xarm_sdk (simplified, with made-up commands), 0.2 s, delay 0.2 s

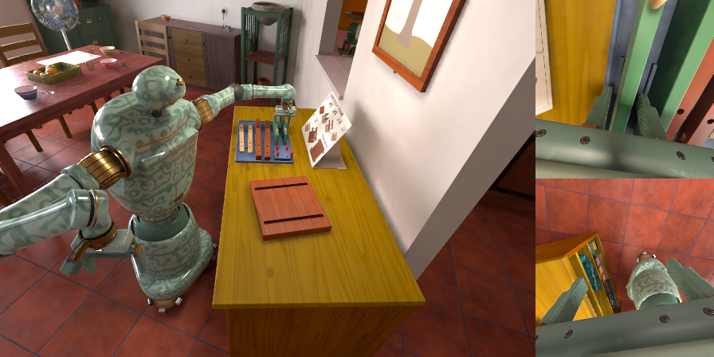R 387 -425 231, 0 0 -100, -86 -51 0, 110. L 318 743 63, 0 0 -100, -88 -48 0, 35. Base. Camera 855 -600 851, -32 70 -64, 88 46 6
right.set_servo_cartesian([386.8, -424.9, 230.8, -179.9, 0.0, -59.3])
right.set_gripper_position(850)
left.set_servo_cartesian([317.8, 743.4, 63.1, 180.0, 0.2, -61.1])
left.set_gripper_position(270)
base.move(0.0, 0.0, 0.0)

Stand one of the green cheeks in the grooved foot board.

right.set_servo_cartesian([386.9, -424.9, 230.8, -179.9, 0.0, -59.3])
left.set_servo_cartesian([318.0, 743.3, 63.5, 180.0, 0.2, -61.1])
left.set_gripper_position(0)
